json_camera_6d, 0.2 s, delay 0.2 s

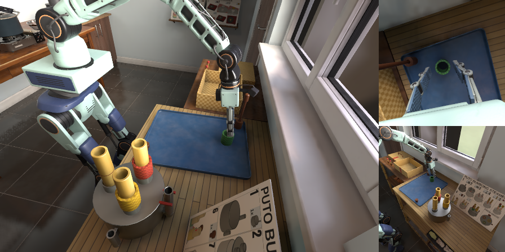R 169 0 757, 15 77 61, -21 63 -75, 67. Base. Camera 586, 6 -75 -66
{"arm": {"position": [0.169, 0.000, 0.757], "rotation": [0.967, 0.018, -0.255, -0.209, 0.632, -0.746], "gripper": 0.067}, "base": [0.000, 0.000, 0.000]}

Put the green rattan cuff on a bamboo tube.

{"arm": {"position": [0.168, 0.006, 0.763], "rotation": [0.968, 0.011, -0.250, -0.200, 0.634, -0.747], "gripper": 0.067}, "base": [0.000, 0.000, 0.000]}
